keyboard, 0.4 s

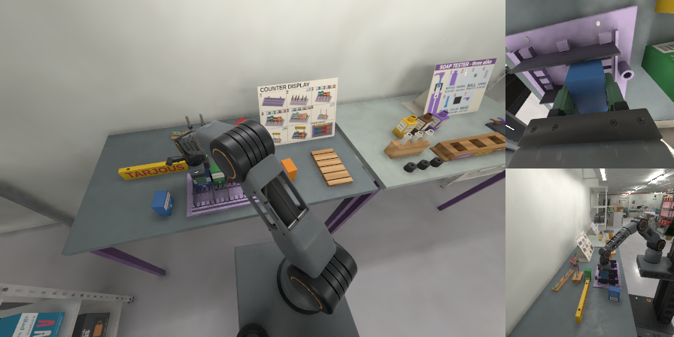R -218 627 446, 1 100 0, -21 0 98, 45. Base. Camera 709, 0 79 61, 100 0 0

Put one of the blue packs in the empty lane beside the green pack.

> a1 f1 z15
